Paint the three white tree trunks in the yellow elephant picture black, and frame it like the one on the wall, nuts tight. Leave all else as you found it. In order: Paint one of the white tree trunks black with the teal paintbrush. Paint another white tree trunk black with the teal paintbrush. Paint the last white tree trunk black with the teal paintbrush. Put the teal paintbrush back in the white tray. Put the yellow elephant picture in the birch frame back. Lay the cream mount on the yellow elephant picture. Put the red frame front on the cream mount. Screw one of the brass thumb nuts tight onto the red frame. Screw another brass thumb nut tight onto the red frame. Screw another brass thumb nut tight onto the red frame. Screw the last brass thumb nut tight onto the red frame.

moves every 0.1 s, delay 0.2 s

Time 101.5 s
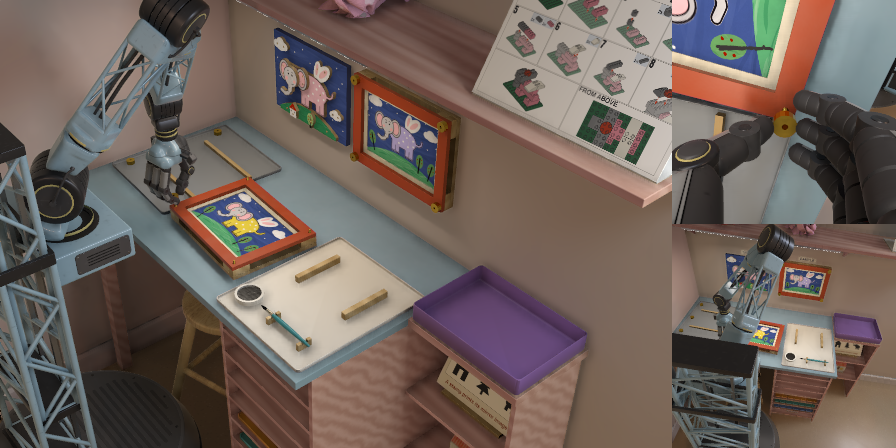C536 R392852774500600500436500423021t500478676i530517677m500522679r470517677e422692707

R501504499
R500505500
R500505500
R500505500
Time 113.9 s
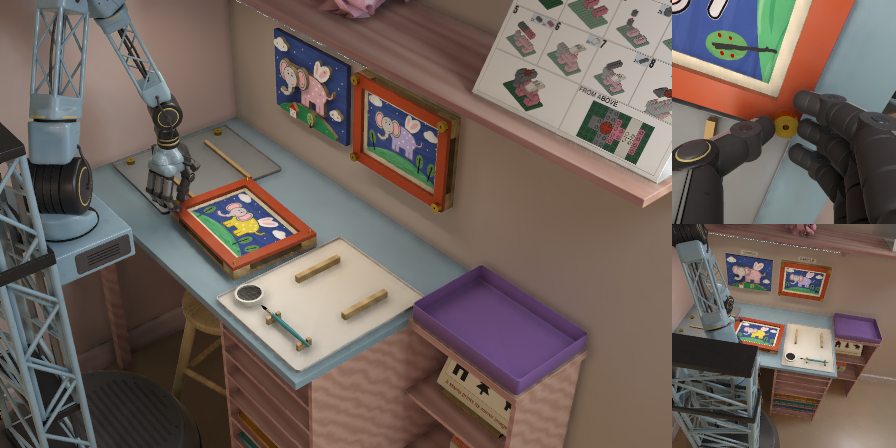C536 R394857773500600500442500419020t500479675i530517677m500523678r470517676e354682750

R500485498500494500500t500501500m500499500
R500488498500476500500t500499500i500501500m500501500r500501500
R500497499500457500500t500494501i500505501m500505501r500505501
R501500500500448500500t500491501i500509501m500507500r500509501
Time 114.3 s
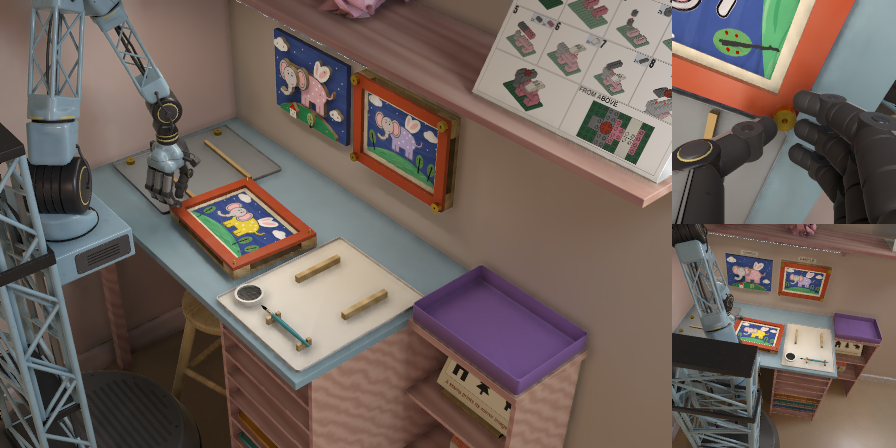C536 R393853773500600500449500414016t500481675i530517677m500521678r470517676e352680746

R501499499500446500500t500491501i500509501r500509501e520496487
R500500500500446500500r500507501
R500500501500446500500i500503500
R500500500500447500500i500502500
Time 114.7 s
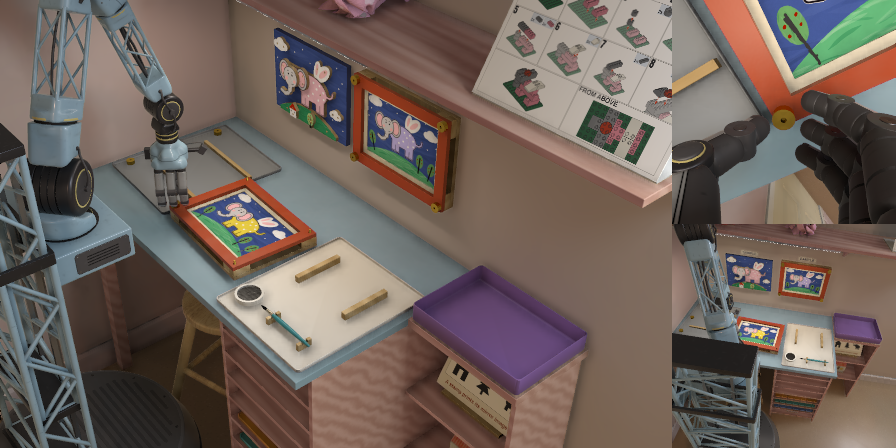C536 R393853773500600500524499403032t500473676i530525678m500527678r470525677e359678741

R500499500500447500500
R501500500500447501500t500499500
R500500500500447501500
R500500500500447501500
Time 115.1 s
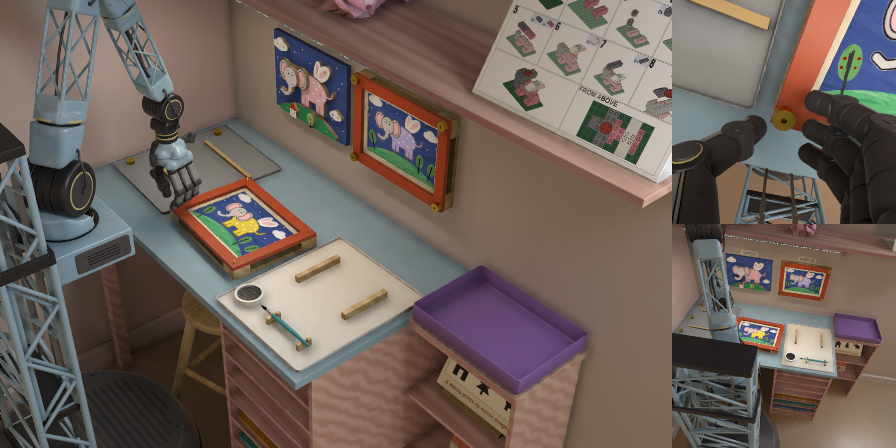C536 R393853773501600500587499450034t500470676i530528678m500528678r470527678e366677738

R500500500500447500500
R500500500501447500500
R500500500500447501500
R500499499500446501500
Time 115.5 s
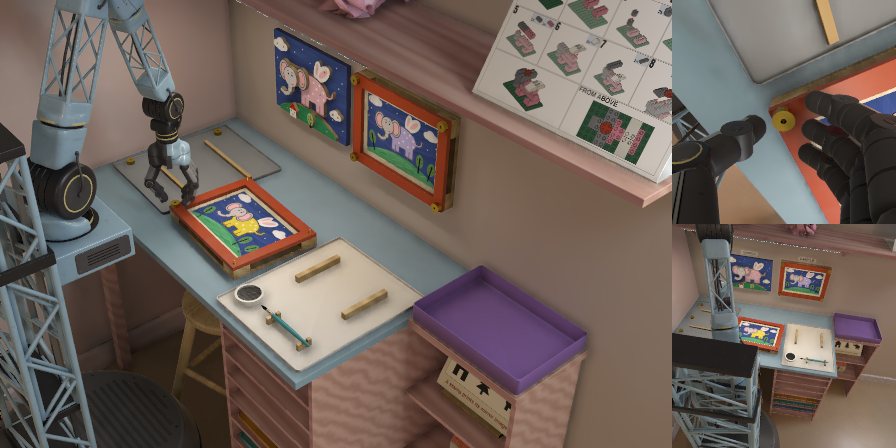C536 R393853773501600500596499528035t500470676i530528678m500528678r470527678e372677734

R500500500500446500500e520501488
R500500500500447500500
R500500500500447501500
R500500500500447501500
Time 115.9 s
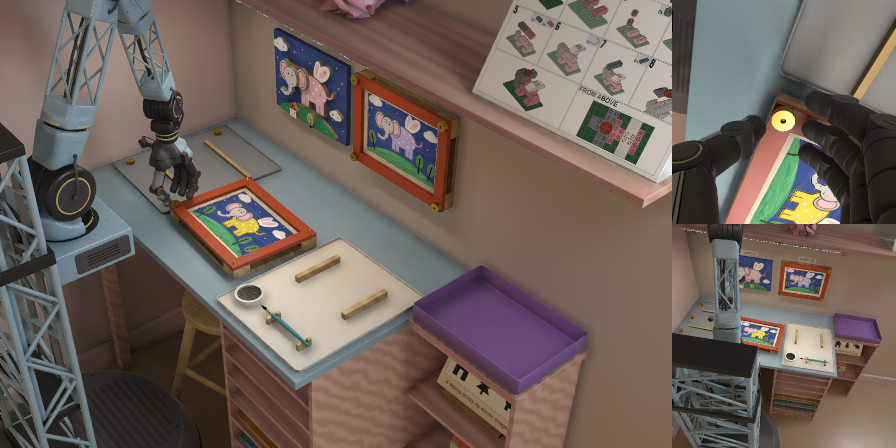C536 R393853773501600500545500589035t500470676i530528678m500528678r470527678e380678730

R500500499500447500500
R500500500500447500500
R500500500500447500500
R500500500500447501500
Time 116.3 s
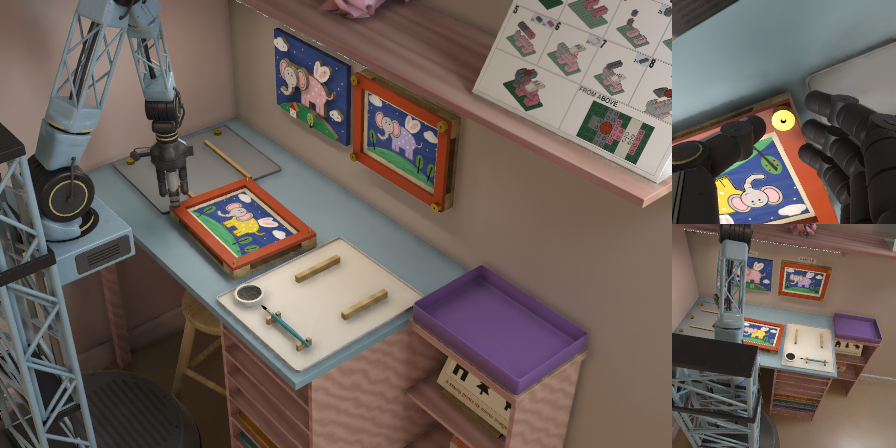C536 R393853773500600500467500595035t500470676i530528678m500528678r470527678e388679725

R500500499500447501500
R500500500500447500500
R500501500500447500500
R500500500500448500500
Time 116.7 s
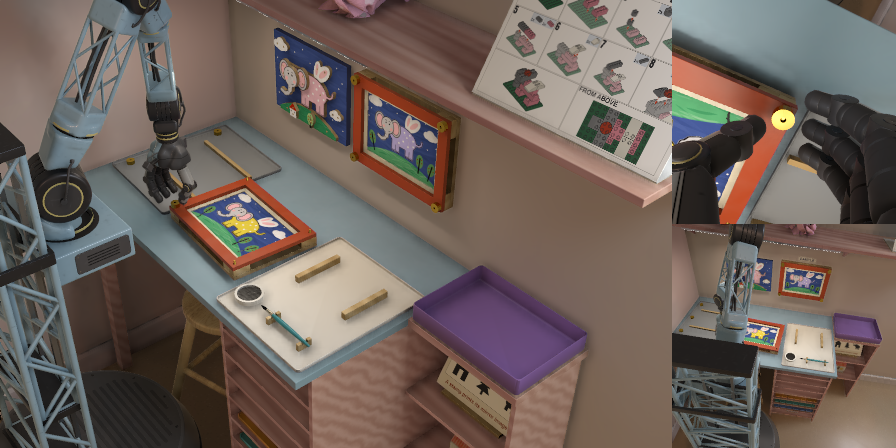C536 R393853773500600500409500542035t500470676i530528678m500528678r470527678e397681721

R500500499500449500500
R500500500500450500500e526511485
R500501500500451501500
R501506500500461501500
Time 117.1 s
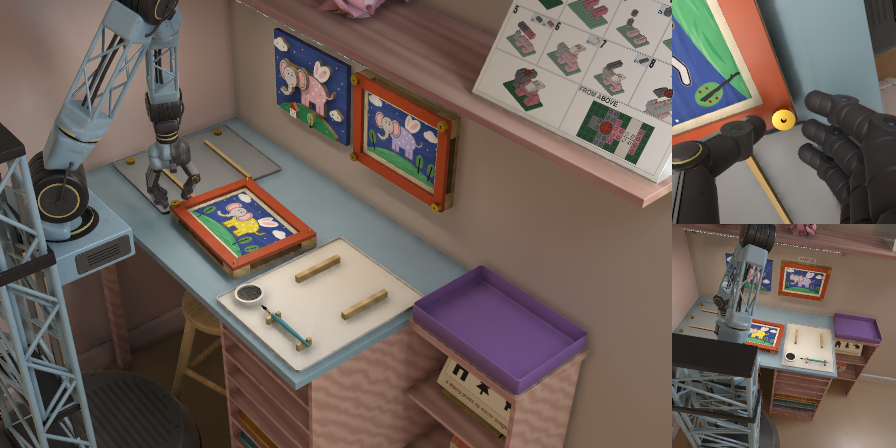C536 R393853773500600500406500466035t500470676i530528678m500528678r470527678e406684716

R500513500501474500500
R499513501501486500500
R499506500500495500500
R500500499
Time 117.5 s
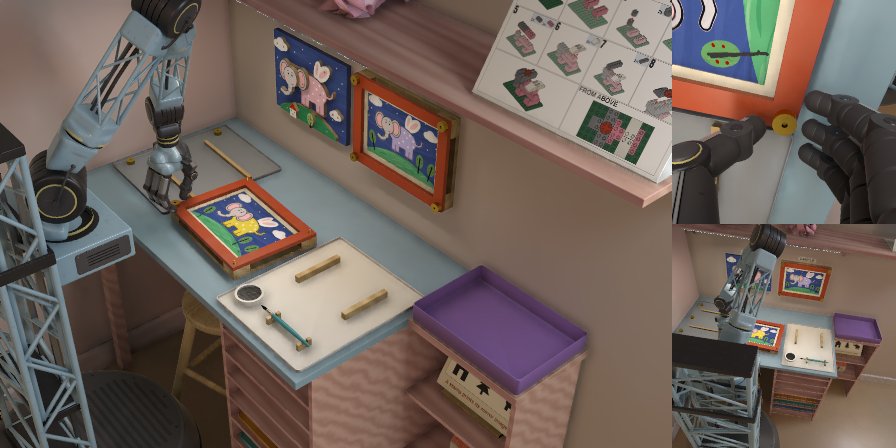C536 R393857773499600500435500424035t500470676i530528678m500528678r470527678e417690713

hold
Rm500499500
R500500499500501500500t500504500i500496500m500496500r500496500
Rt500507500i500493500m500492500
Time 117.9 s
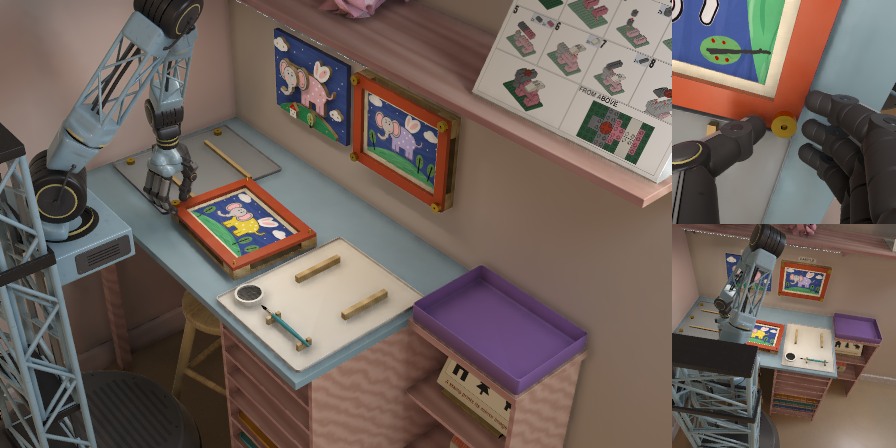C536 R393857773500600500437500422035t500470676i530528678m500528678r470527678e417691715

R500500500500504500500t500505500i500491500m500495500r500495500
R500500500500508500500t500504500i500496500m500495500r500496500
R500500500500521500500t500504500i500496500m500499500r500496500
R500500500500537500500t500502500i500501500r500499500
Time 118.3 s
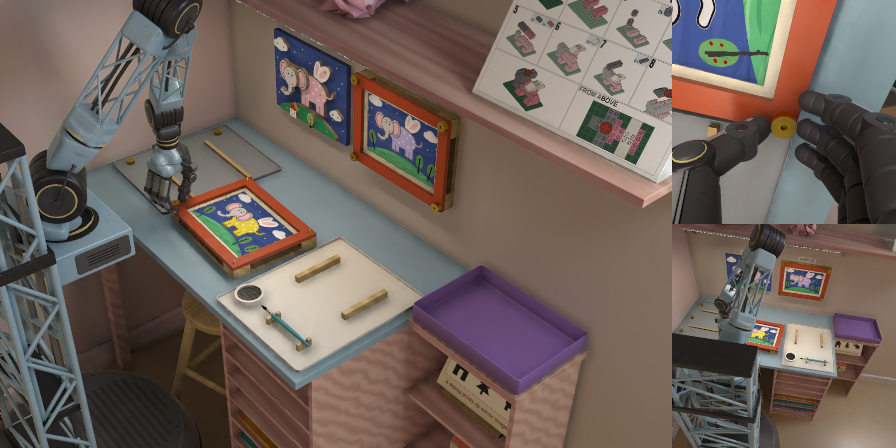C536 R393857773500600500433500425024t500475676i530521678m500523678r470523678e417691715

R500500500500547500500t500503499i500499500m500498499
R500500500500549500500t500506497i500497499m500495498r500498499
R500500500499549500500t500509497i500496499m500494498r500497499
R499500500499550500500t500508497
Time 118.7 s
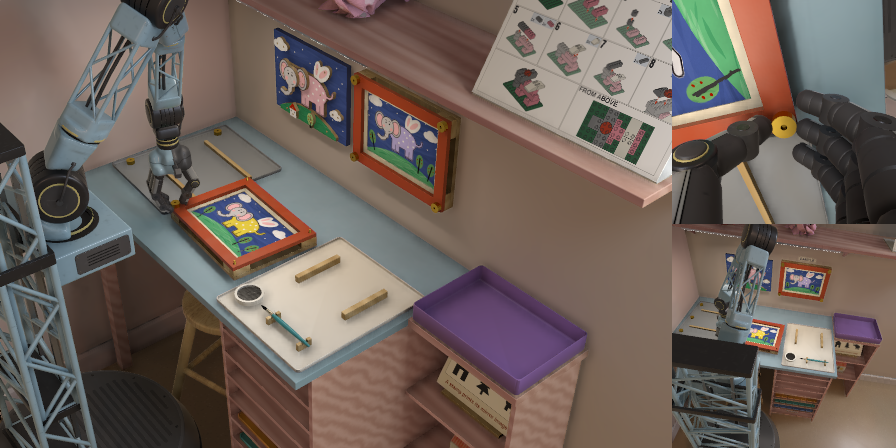C536 R393857773500600500404500473023t500476676i530520678m500522678r470521678e410687718

R499500500500552500500i500497499m500494498r500497499
R499500500500553500500t500508497
R499499500500554500500
R499500500500554500500
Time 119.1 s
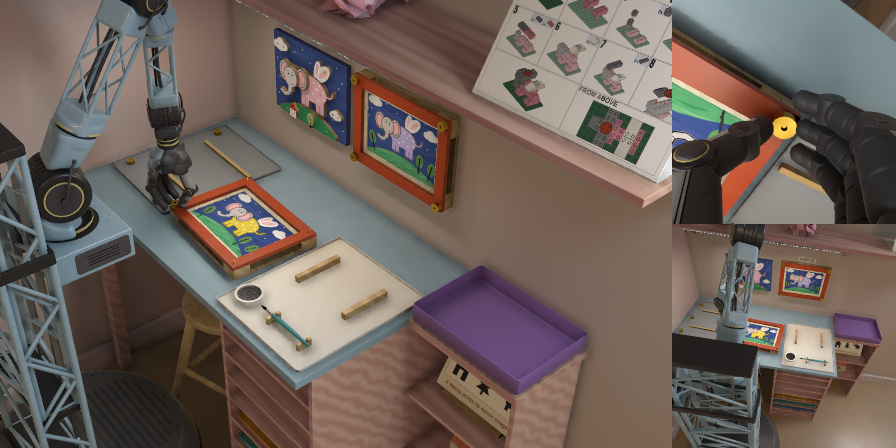C536 R393857773500600500412500547021t500477675i530516677m500522678r470518677e400684724

R499500500500554500500t500508498
R499499501500554500500
R499499501500554500500
R499500501500554500500m500493498
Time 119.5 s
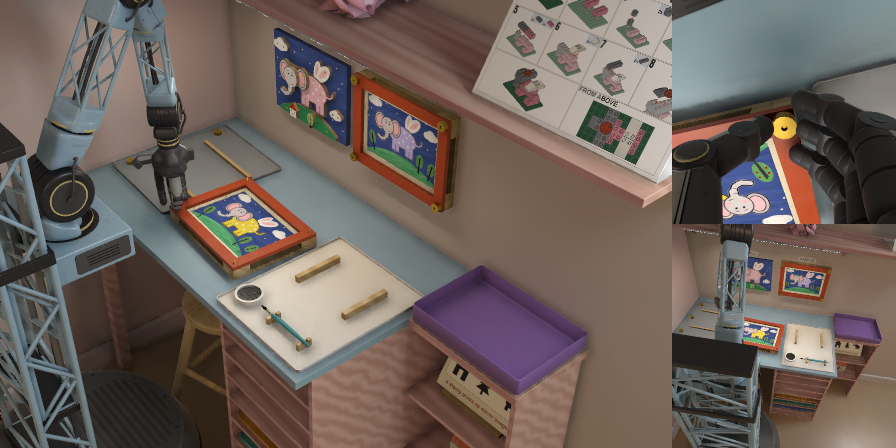C536 R393857773500600500474500597021t500478675i530515676m500522678r470517676e391681729

R500500501500554500500i500499500
R500500501500554500500
R500500500500554500500
R500500500500554500500t500508497r500499500
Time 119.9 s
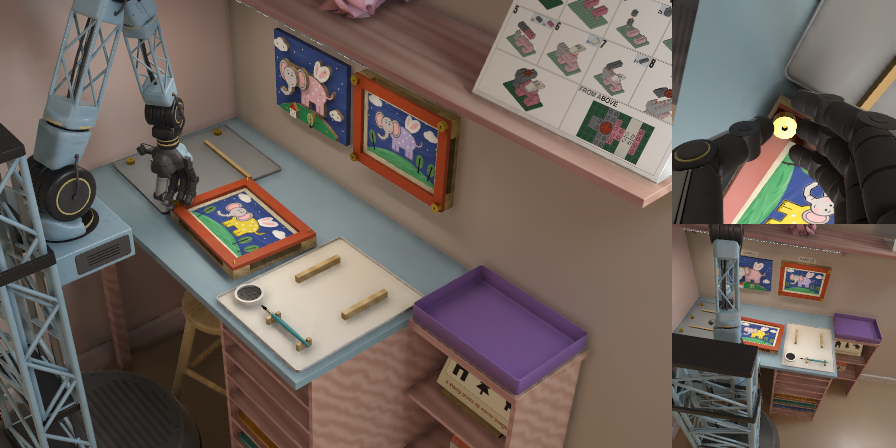C536 R393857773500600500552500585021t500478675i530515676m500522678r470517676e383680733

R500500500499554500500
R500500500499554500500
R500500500500554499500
R500500499500554499500e486500509
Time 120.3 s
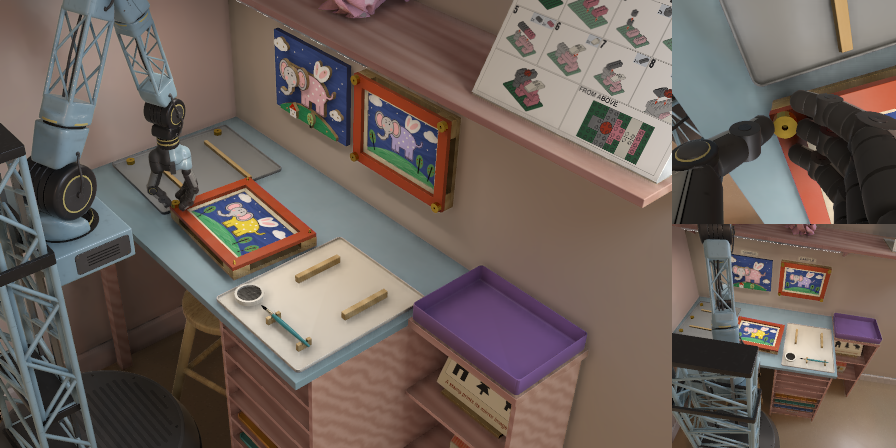C536 R393857773500600500598500520021t500478675i530514676m500522678r470516676e376680737

R500500499500554500500
R501500499500554500500m500491498
R500500499500554500500
R500500500500554500500
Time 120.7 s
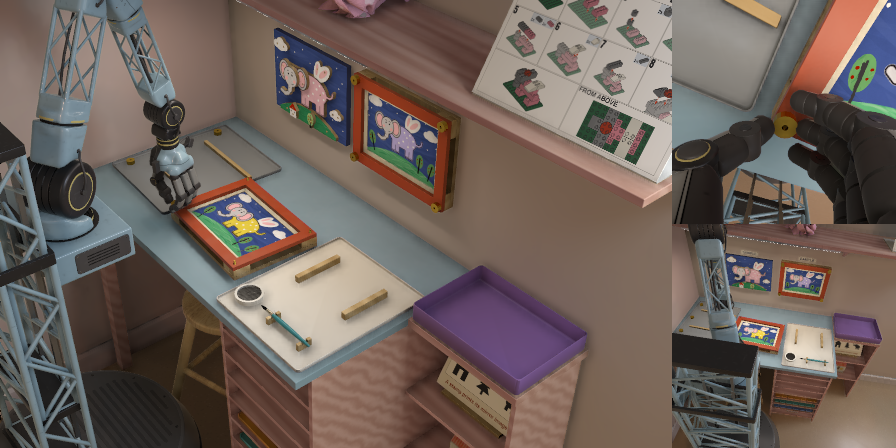C536 R393857773500600500582500442021t500478675i530514676m500522678r470516676e369680741

R500500500500554500500m500492498
R499500500500554500500
R499500500500554500500
R500500500500554500500
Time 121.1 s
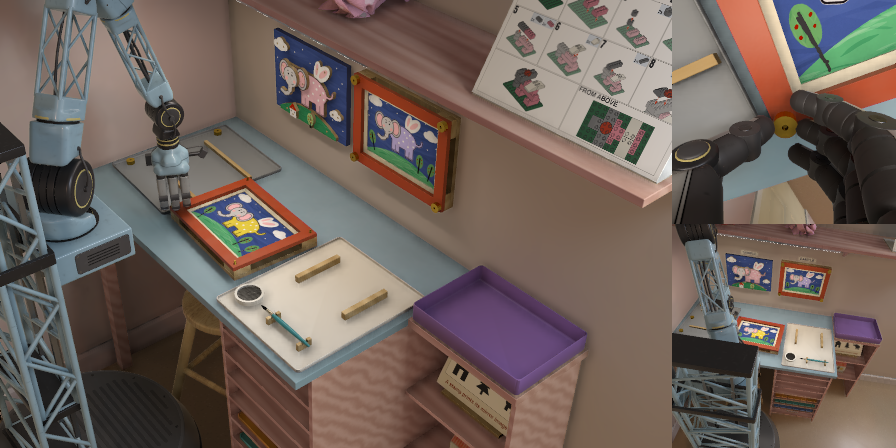C536 R394857773500600500514500401021t500478675i530514676m500522678r470516676e361680745

R500500500500547500500
R499500500500527500500m500491497
hold
hold
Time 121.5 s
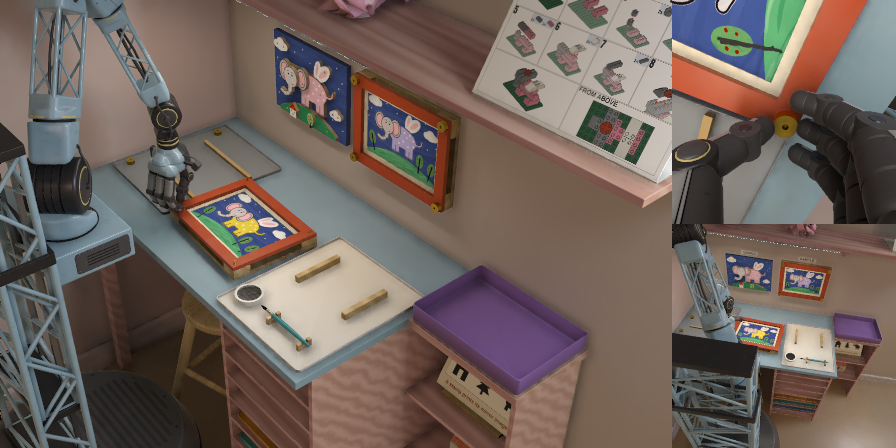C536 R394857773500600500444500417021t500479675i530514676m500522679r470516676e353682750

R500492499500498500500t500507498m500492498
R500485499500493500500t500503499m500496499
R500488499500476500500t500499500m500501500
R500496499499459500500t500493502i500506501m500506501r500504501
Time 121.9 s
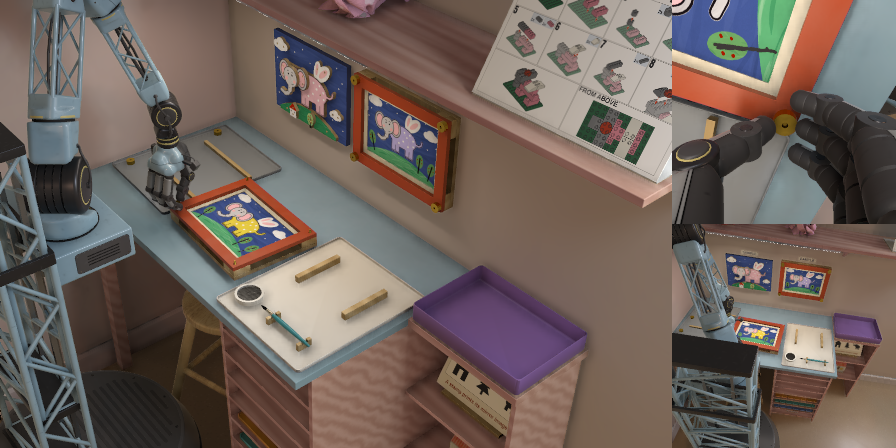C536 R394855773500600500443500418015t500482674i530514676m500519678r470516676e351682750

R501500500499452500500t500490501i500511501m500509500r500509501
R500500500500450500500t500490501i500512501m500507500r500511501
R500500500501450500500r500508501
R501500500500450500500i500505501
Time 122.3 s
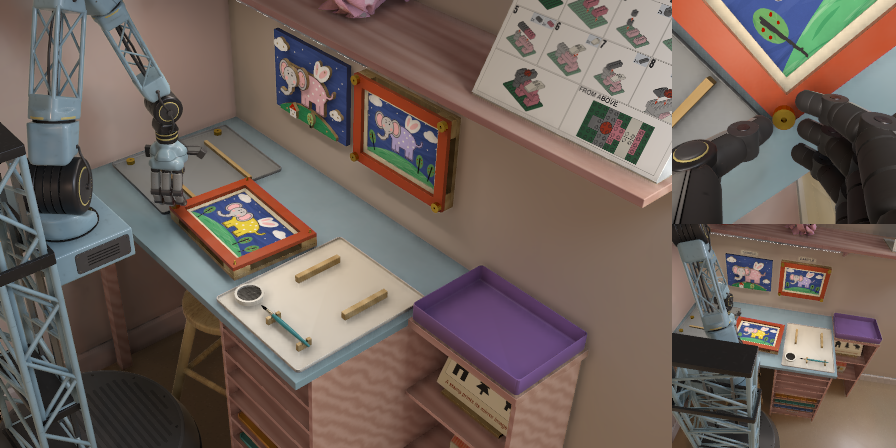C536 R393853772500600499499499400027t500475675i530521677m500525678r470522677e354679744

R500499500500450500500
R500499500500450501500
R500500500500451501500r500501500
R500500500500451500500
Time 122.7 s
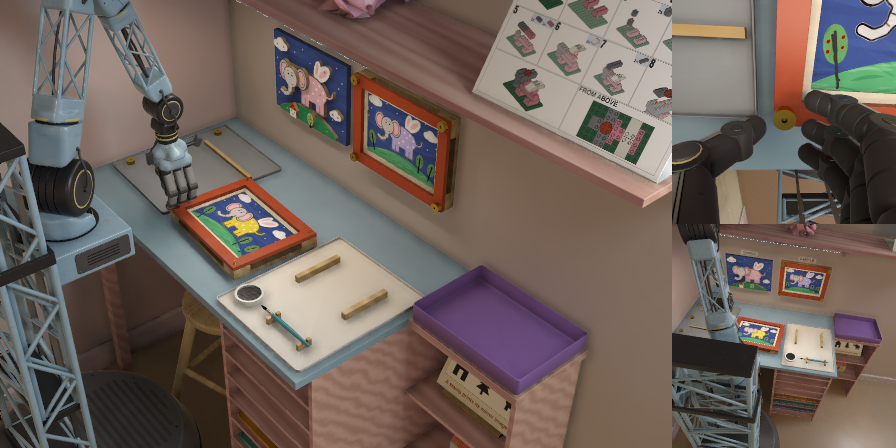C536 R393853773501600500568499427035t500470676i530528678m500528678r470527678e361678740

R500500500500450500500
R500500499500450501500
R501500500500451501500
R500500500500451500500
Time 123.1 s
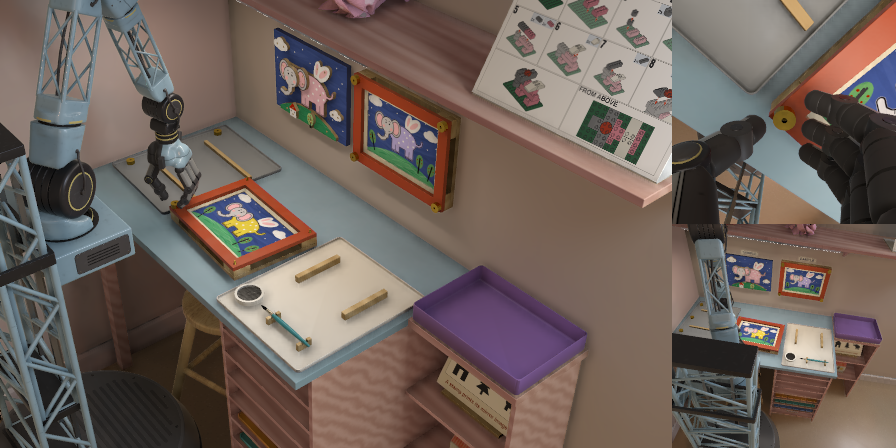C536 R393853773501600500600499494035t500470676i530528678m500528678r470528678e367677737

R500500500500451500500
R500500500500450501500
R500500500500450501500
R500500500500451500500
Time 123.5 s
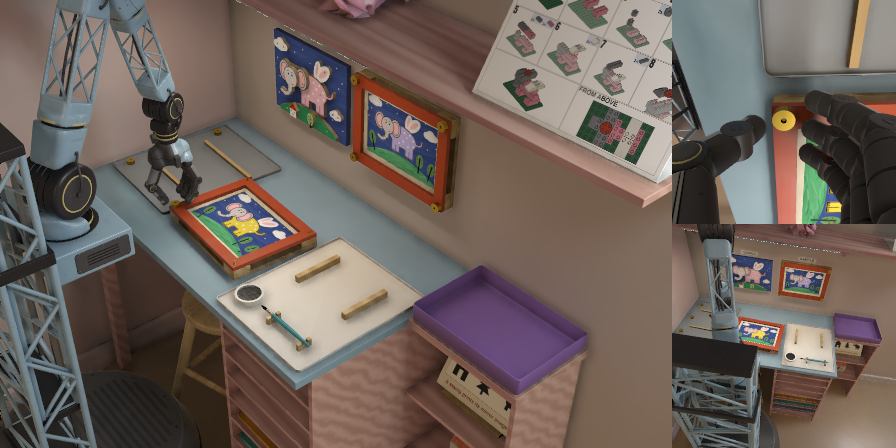C536 R393853773500600500578500563035t500470676i530528678m500528678r470528678e374677733

R500500500500451500500e518502488
R500501500500453501500
R501508499500464501500
R499514500500477500500
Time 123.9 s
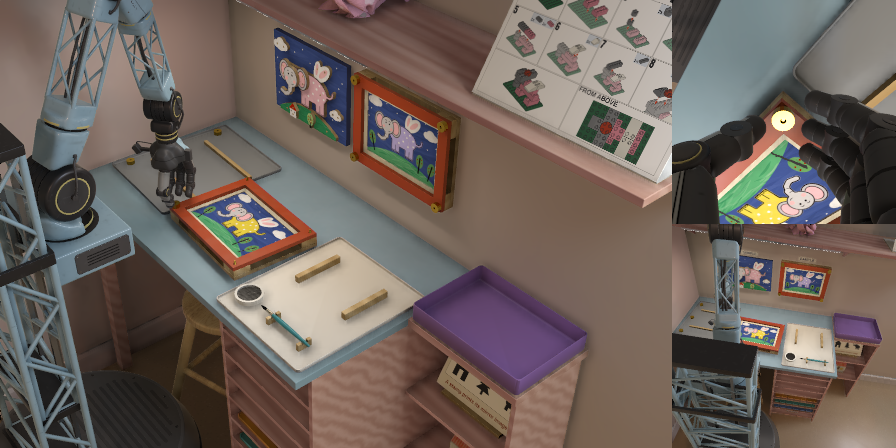C536 R393853773500600500514500599035t500470676i530528678m500528678r470528678e381678729

R499511501501489500500
hold
hold
R500501500
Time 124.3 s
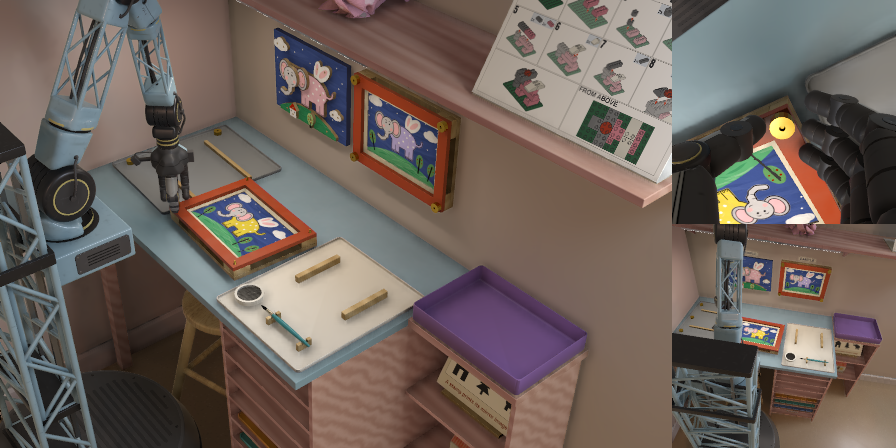C536 R393857773500600500483500599035t500470676i530528678m500528678r470528678e387680731

Rt500501500i500498500m500498500r500499500
Rt500505500i500495500m500495500r500496500
Ri500495500
Ri500495500m500495500r500496500
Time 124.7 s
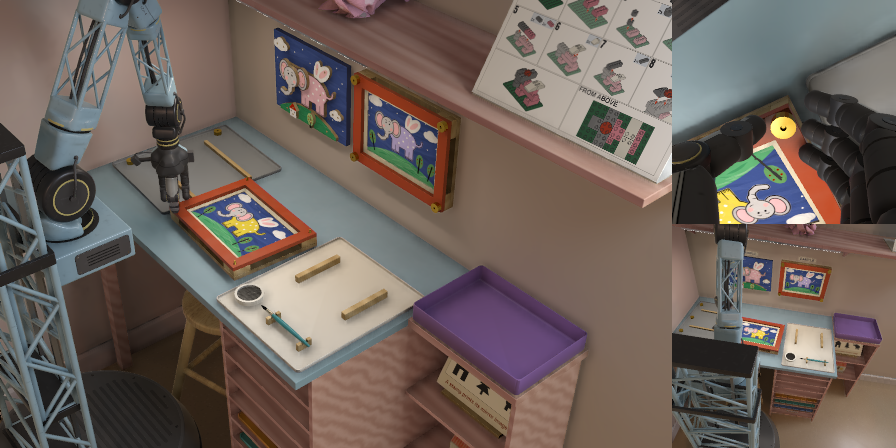C536 R393857773500600500484500599034t500470676i530527678m500527678r470527678e387680731

Rt500505500i500495500m500495500r500496500
Ri500495500m500495500r500496500
Rt500505500i500495500m500501500r500496500
Rt500505500i500495500m500501500r500496500
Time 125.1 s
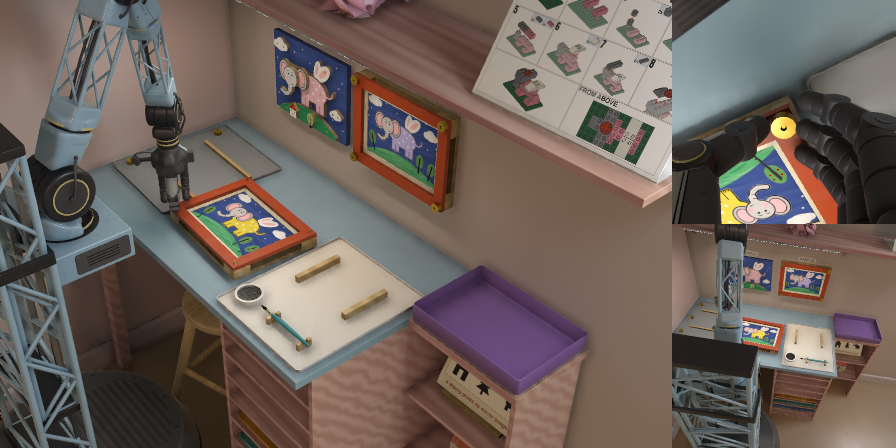C536 R393857773500600500484500599024t500474676i530521678m500522678r470522678e387680731

R500501500t500499500i500495500r500496501
Rt500499500i500494500r500496501
Ri500494500r500495500
Ri500494500r500494500
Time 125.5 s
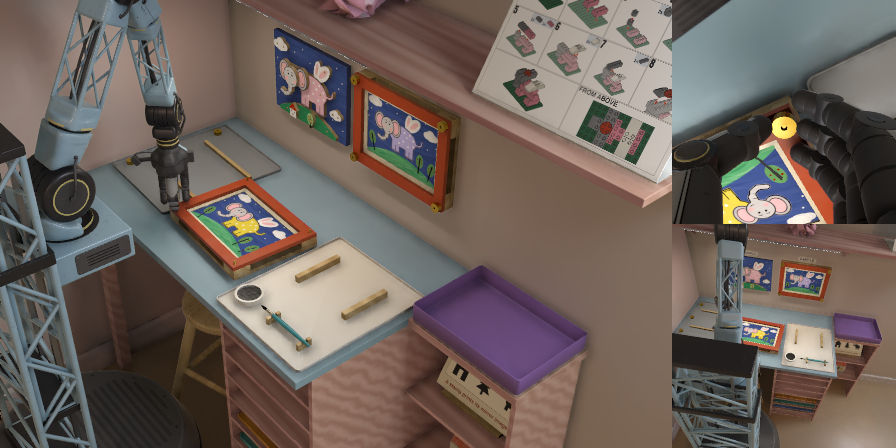C536 R393857773500600500484500599024t500476676i530515678m500523678r470518678e387680731

Ri500494500r500494500
Rr500494500
Rr500494500
Rt500511496i500495497m500494498r500495497
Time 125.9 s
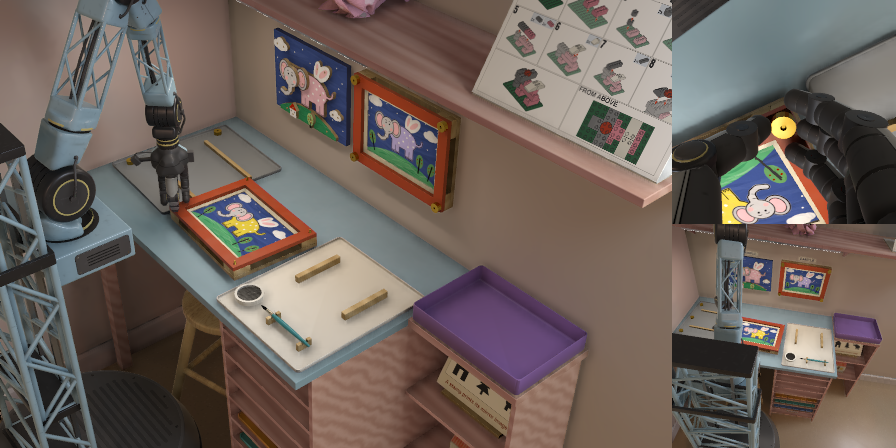C536 R393857773500600500484500599024t500475676i530508679m500523678r470512679e387680731

Rt500521492i500490495m500488496r500491495
Rt500529487i500487493m500484494r500489493
Rt500526488m500483494
Rt500523489i500494497m500479493r500494498
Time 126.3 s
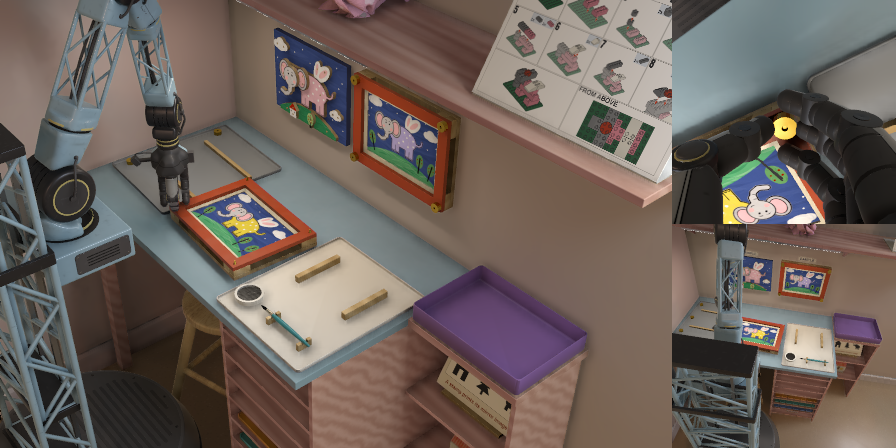C536 R393857772500600500484500599019t500480675i530500675m500522678r470503675e387680731

Rt500520491m500476492
Rm500475491
Rt500518492m500474491
R500501501500501500500i500499501r500499500
hold
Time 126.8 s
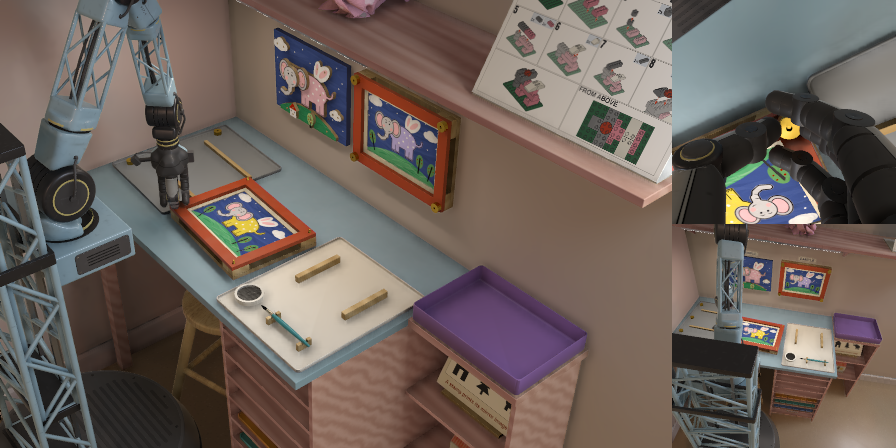C536 R393857772500600500484500599017t500486673i530492671m500526679r470495672e387680731

R500502501500503500500
R500502501500504500500i500499499m500472490r500499500
R500502502500506500500
R500502501500508500500
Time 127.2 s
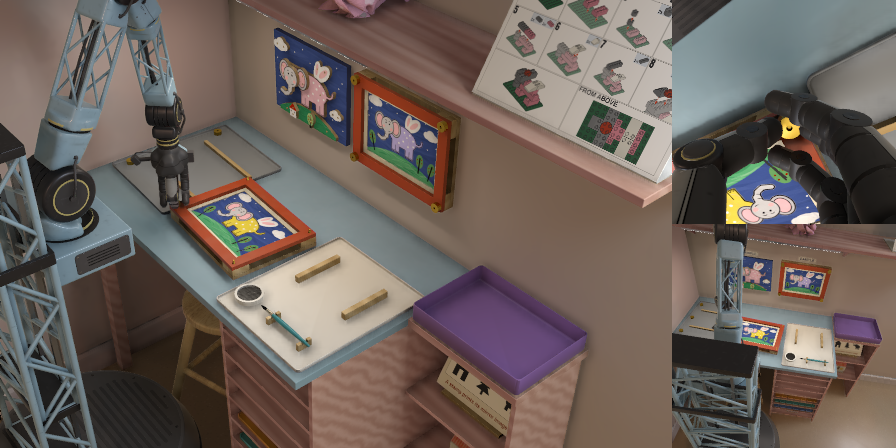C536 R393857772500600500487500599016t500486673i530491672m500526679r470495672e386680731

R500502501500511500500
R501502501501516500500t500513495i500501502m500474491r500501501
R501502501501526500500t500509497i500503503m500476492r500503502
R501503501500534500500t500506499i500505503m500478493r500505503
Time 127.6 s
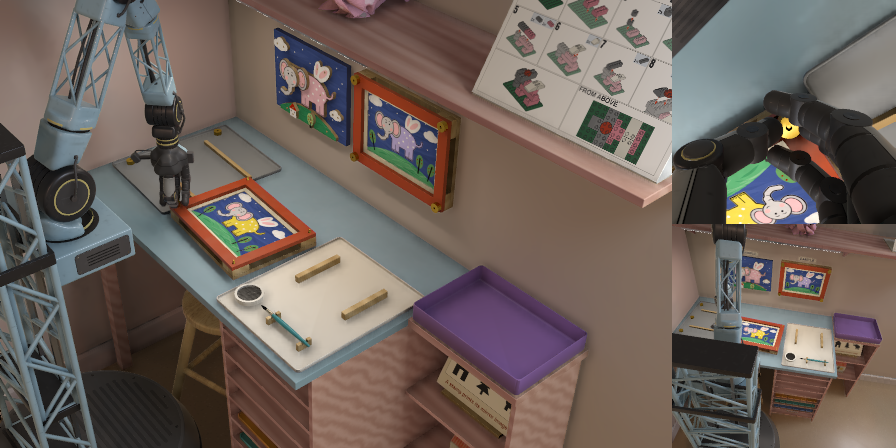C536 R393857773500600499501501600015t500487672i530491671m500525679r470494672e385680731

R501503501500538500500t500503500i500505502m500480493r500506502
R502503500500539500500t500500501i500506502m500483494r500506502
R502503499500540499500t500498501i500506503m500487496r500506503
R502503499500540499500t500498501i500505503m500489497r500505503
